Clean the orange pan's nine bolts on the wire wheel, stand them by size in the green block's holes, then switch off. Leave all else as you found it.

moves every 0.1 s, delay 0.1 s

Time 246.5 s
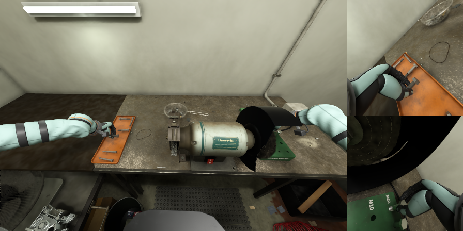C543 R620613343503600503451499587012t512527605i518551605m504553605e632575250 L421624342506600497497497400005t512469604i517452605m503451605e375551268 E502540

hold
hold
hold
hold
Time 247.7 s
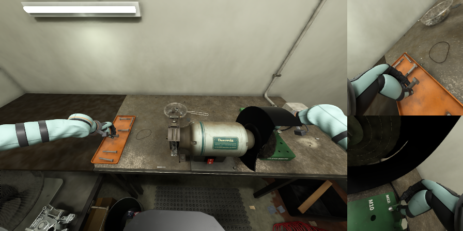C543 R620613343503600503451499587012t512527605i518551605m504553605e632575250 L421624342506600497497497400005t512469604i517452605m503451605e375551268 E502540

hold
hold
hold
hold
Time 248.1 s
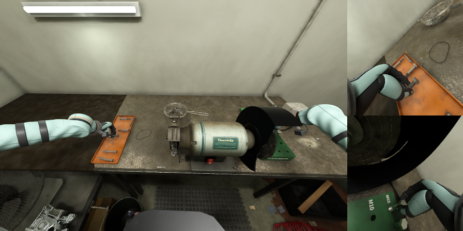C543 R620613343503600503451499587012t513528605i518551605m504553605e632575250 L421624342506600497497497400005t512469604i517452605m503451605e375551268 E502540

hold
hold
hold
hold
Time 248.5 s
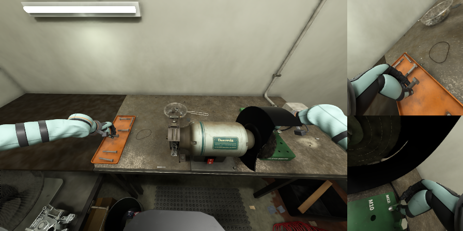C543 R620613343503600503451499587012t513528605i518551605m504553605e632575250 L421624342506600497497497400005t512469604i517452605m503451605e375551268 E502540

hold
hold
hold
hold
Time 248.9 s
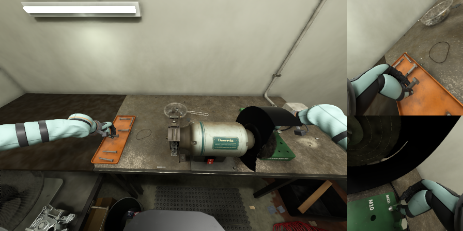C543 R620613343503600503451499587012t513528605i518551605m504553605e632575250 L421624342506600497497497400005t512469604i517452605m503451605e375551268 E502540

hold
hold
hold
hold
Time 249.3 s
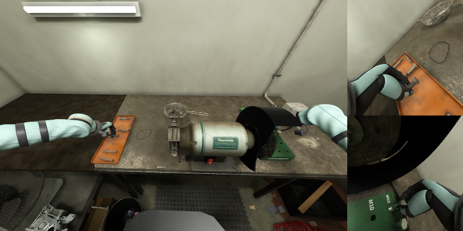C543 R620613343503600503451499587012t513528605i518551605m504553605e632575250 L421624342506600497497497400005t512469604i517452605m503451605e375551268 E502540

hold
hold
hold
hold
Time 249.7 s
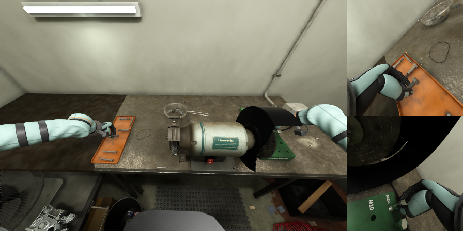C543 R620613343503600503451499587012t513528605i518551605m504553605e632575250 L421624342506600497497497400005t512469604i517452605m503451605e375551268 E502540

hold
hold
hold
hold
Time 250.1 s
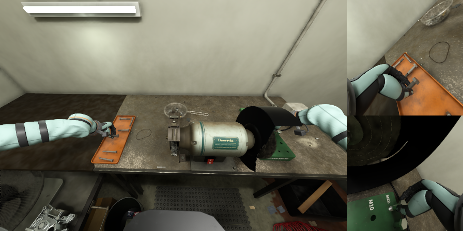C543 R620613343503600503451499587012t513528605i518551605m504553605e632575250 L421624342506600497497497400005t512469604i517452605m503451605e375551268 E502540

hold
hold
hold
hold
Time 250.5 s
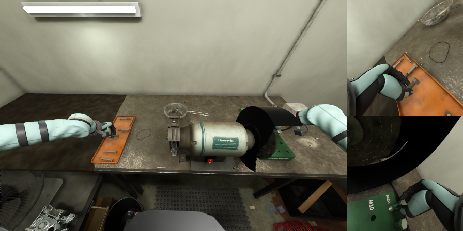C543 R620613343503600503451499587012t513528605i518551605m504553605e632575250 L421624342506600497497497400005t512469604i517452605m503451605e375551268 E502540

Li500510496m501505497
Rt499509497
hold
hold
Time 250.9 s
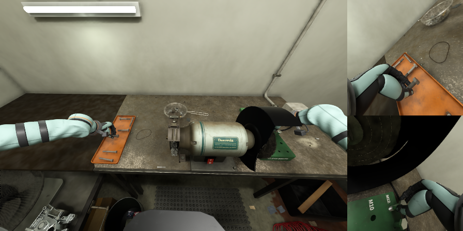C543 R620613343503600503451499587012t513528605i518551605m504553605e632575250 L421624342506600497497497400005t512469604i518452605m504451604e375551268 E502540

hold
hold
hold
R500503499501500500500 L502501498500503500500
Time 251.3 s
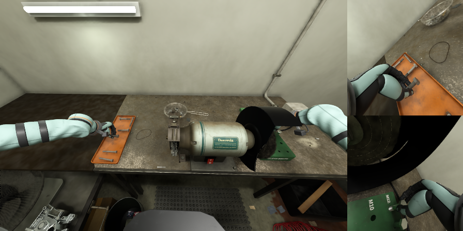C543 R620613343503600503451499587012t513528604i518551605m504553605e632575250 L421624342506600497497497400005t512470604i518453605m504451604e375551268 E502540

R500507499502500499500 L505500496501506500500
R500509499502500499500 L509499493501511500500
R500510499 L513498491501517500500
R500509499501500500500 L516498489501522500500
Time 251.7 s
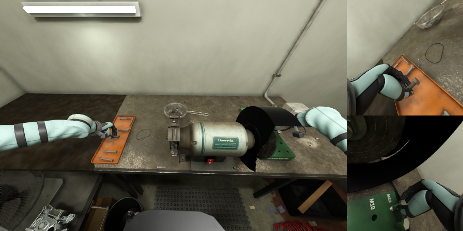C543 R620615343504600505451497587012t513528604i518551605m504553605e632576249 L423623341506600497487497401005t512470604i518453605m504451604e375550267 E502540

R500507499 L517498488501524500500
Re501498500 L518498487501524500500e501487499
L518497487501525500500
L518497487501525501500
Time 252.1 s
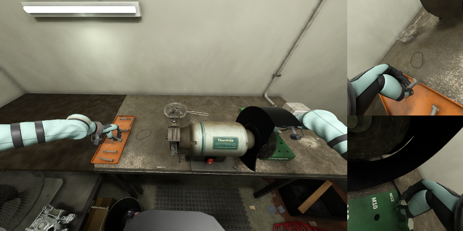C543 R620618343504600506451497587012t513528604i518551605m504553605e631578249 L430622336504600497454499411005t512470604i518453605m504451604e375548267 E502540

L518497487501525501500
L519498487501525500500t502486495m500504499
L519498487501526500500
L518498487501526500500
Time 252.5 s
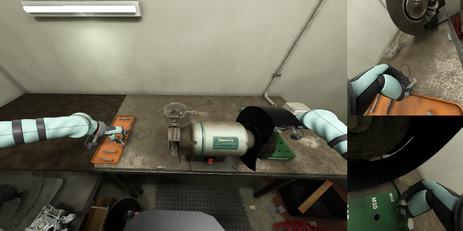C543 R620617343504600506451497587012t513528604i518551605m504553605e631578249 L438620330502600497425500434005t512470604i518453605m504451604e375547269 E502540

L518497487501525500500
L518497487501525500500
L518498488502525500500
L518498488502525501500
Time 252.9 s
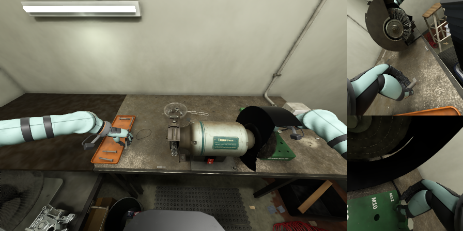C543 R620617343504600506451497587012t513528604i518551605m504553605e631578249 L446619325501600498405500468005t513470604i518453605m504451605e377550272 E502540

L517498487502524502500
L517498487504523504500
L517498488506523505500
L517497489508522507500e509492513
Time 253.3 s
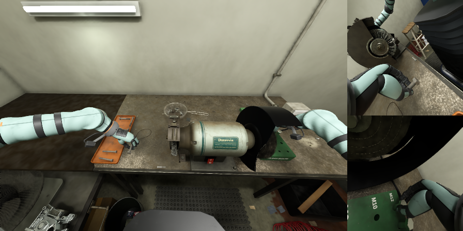C543 R620617343504600506451497587012t513528604i518551605m504553605e631578249 L453618320498600503400498504005t513470604i518453605m504451605e380552277 E502540

L517498489509521508500e512490515
L517498489510521509500
L516498488510521509500
L516498488510520508500
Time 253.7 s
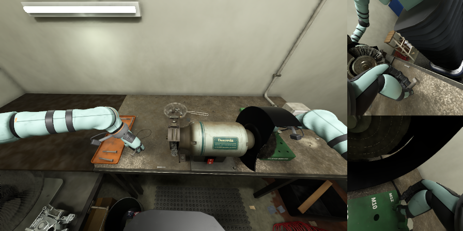C543 R620618343504600506451497587012t513528604i518551605m504553605e631578249 L460616316489598519408483536005t513470604i518453605m504451605e385551283 E502540

L516498489510521508500
L515499489510521509500
L515499489510521509500
L516498488510521508500
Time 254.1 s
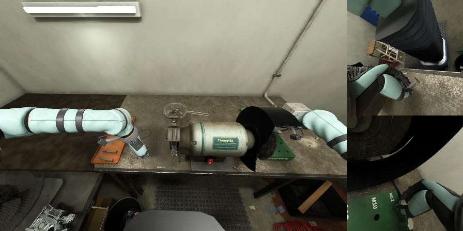C543 R620618343504600506451497587012t513528604i518551605m504553605e631578249 L467615312486592537427465558005t513470604i518453605m504451605e391551290 E502540

L515498488510521508500
L515499489511520508500
L515499489511520509500
L515499488510521509500
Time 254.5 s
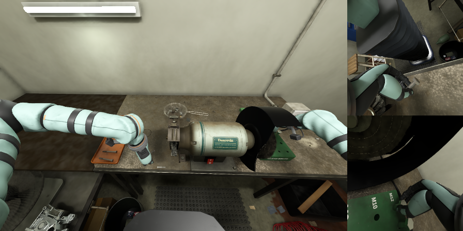C543 R619618343504600506451497587012t513528604i518551605m504553605e631578249 L474614308490582556453447571005t513470604i518453605m504451605e400550297 E502540

L515499489510521508500
L514499489510520508500t503486495i499509497m500505498
L514499490511520508500
L517500491512517507500
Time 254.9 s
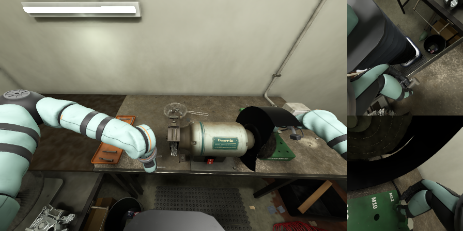C543 R619618343504600506451497587012t513528604i518551605m504553605e631578249 L480613304500572570484431571005t513470604i518452605m504451605e412548304 E502540

L520500492512512505500
L521500495512507503500
L520501498512503501500
L516501500510501500500
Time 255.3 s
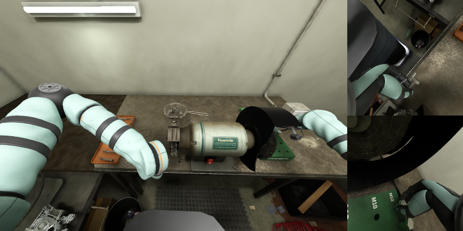C543 R619618343504600506451497587012t513528604i518551605m504553605e631578249 L489612302509558581504418558005t514470604i518452605m504452604e427546309 E502540

L512500500507500499500
L506499500504500499500
L502500501
hold
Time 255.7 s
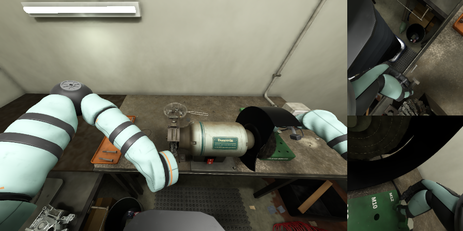C543 R619618343504600506451497587012t513528604i518551605m504553605e631578249 L494611302510548587504412548005t514470604i518452605m504452604e437546310 E502540

L500501499
hold
hold
hold
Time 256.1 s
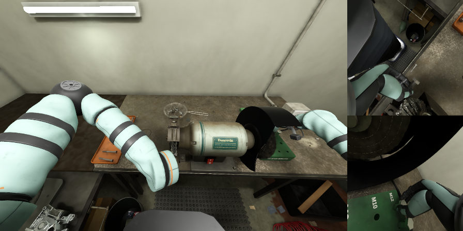C543 R619618343504600506451497587012t513528604i518551605m504553605e631578249 L495611302511548587503412548005t514470604i518452605m504452604e437546310 E502540

hold
L499501500
R499500499
L499501499
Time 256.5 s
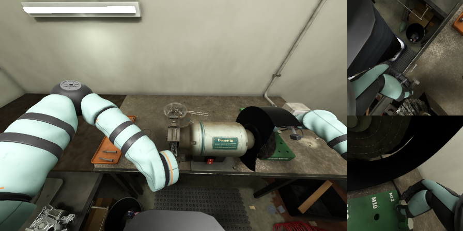C543 R619618343504600506451497587012t513528604i518551605m504553605e631578249 L494611303511548587503412548005t514470604i518452605m504452604e436546310 E502540

hold
hold
hold
hold
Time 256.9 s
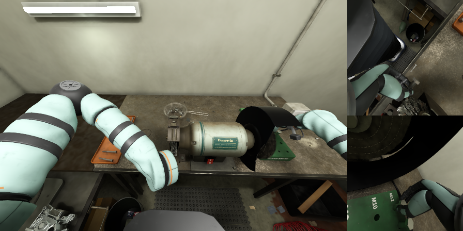C543 R619618343504600506451497587012t513528604i518551605m504553605e631578249 L494611303511548587503412548005t514470604i518452605m504452604e436546310 E502540

hold
hold
Lt501486495
hold
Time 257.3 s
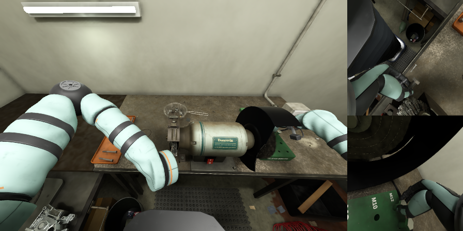C543 R619618343504600506451497587012t513528604i518551605m504553605e631578249 L494611303511548587503412548005t514470604i518452605m504452604e436546310 E502540

hold
hold
hold
hold
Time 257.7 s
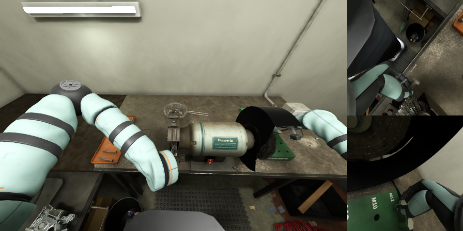C543 R619618343504600506451497587012t513528604i518551605m504553605e631578249 L494611303511548587503412548005t513470604i518452605m504452604e436546310 E502540

hold
hold
hold
hold
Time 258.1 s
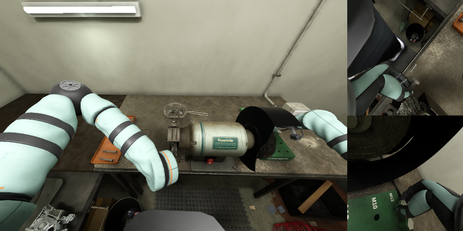C543 R619618343504600506451497587012t513528604i518551605m504553605e631578249 L494611303511548587503412548005t513470604i518452605m504452604e436546310 E502540

hold
hold
hold
hold
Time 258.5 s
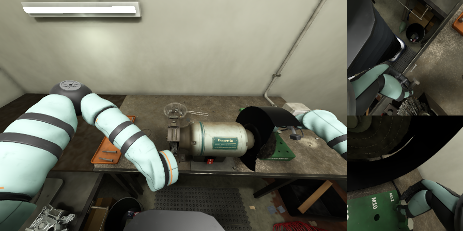C543 R619618343504600506451497587012t513528604i518551605m504553605e631578249 L494611303511548587503412548005t513470604i518452605m504452604e436546310 E502540

Rt500507498i500498499m500495498 L500501500
Rt500502500i500499500m500498500 L500500502
Rt500499500i500501500m500501500 L500499503501500500500
Rt500499500i500501500m500502500 L500499503
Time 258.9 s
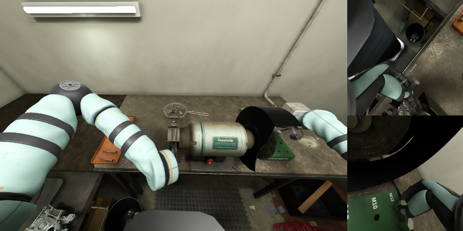C543 R619618343504600506451497587013t513527605i518551605m503553605e631578249 L494611303511548587504412548005t513470604i518452605m504452604e436546310 E502540

R499497499t500498500i500502500m500502500
R499493499t500498500i500503500m500502500 L500500501
R500487499t500494500i500506500m500505500
R500480499t500494500i500506500
